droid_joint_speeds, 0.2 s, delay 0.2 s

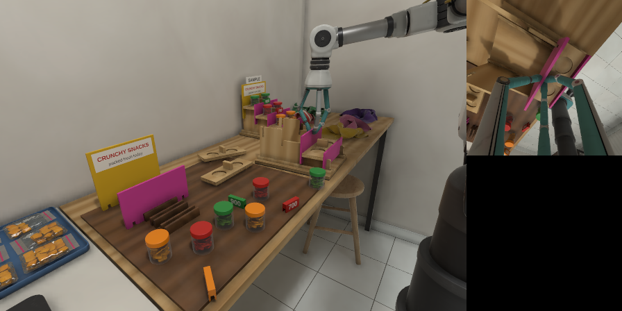R joints 58 82 -67 108 -96 81 23, 408 -393 122, 1 4 -100, -100 -3 -1, 1, tips 0 -11 199, 3 2 199, -5 3 197. Torso joints 412. Base. Camera 73 414 370, 62 -70 -36, -76 -65 -6

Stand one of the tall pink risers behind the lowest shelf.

[0.00, 0.00, 0.00, 0.00, 0.00, 0.00, 0.00, 1.00, 0.000, -0.071, 0.026, 0.065, 0.067, 0.037, -0.067, 0.038, 0.031, 0.000, 0.000, 0.000, 0.00]
